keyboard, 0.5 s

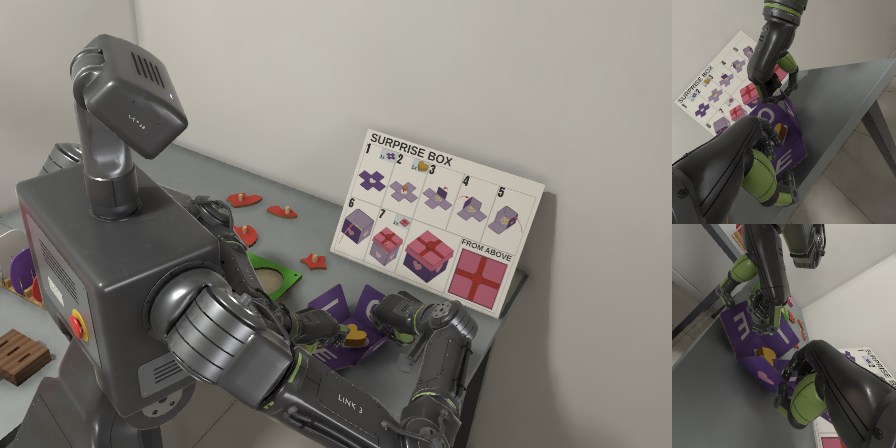R 153 982 1012, 0 92 40, -75 -26 61, 0, tips 18 37 106, 19 50 107, 7 45 62, -10 42 56, -22 41 51. L 30 1007 971, 14 97 19, -77 23 -60, 24, tips 16 -19 107, 17 -73 108, 6 -43 75, -10 -40 66, -21 -39 60. Base. Camera 1040, 3 58 81, 100 -5 0

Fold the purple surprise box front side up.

R> d2 r1 w3 L> d32 r31 w36 k3 j3 x2
